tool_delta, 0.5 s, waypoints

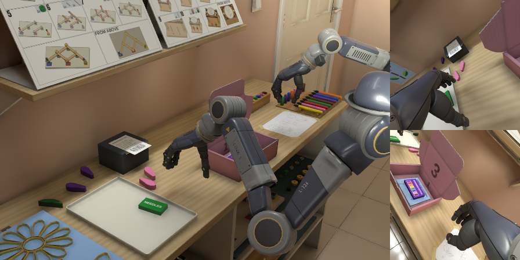R 326 565 1402, 0 100 0, -97 0 22, 32, tips 15 24 124, 21 70 125, 4 70 125, -12 70 122, -27 73 110. L -3 621 1030, 0 100 1, 85 1 -53, 88, tips 15 5 125, 21 -98 126, 4 -98 126, -12 -99 121, -28 -99 105. Base. Camera 727, 1 44 90, 100 -2 0

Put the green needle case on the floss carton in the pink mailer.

R500500500500500500501t501500500m500500500 L419445543500500491501t500501500i500500500m500500500r500500501l500500500 B500500500
